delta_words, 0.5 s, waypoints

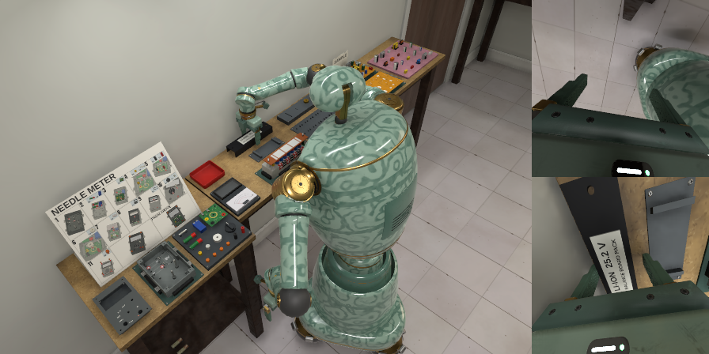R -145 1156 1367, 0 100 0, 71 0 -71, 75. L -51 1486 757, 0 100 0, 70 0 72, 110. Base. Camera 1983, -5 71 70, 100 7 0

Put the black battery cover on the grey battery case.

R right 1 up 1 close 10 L right 0 B500500500
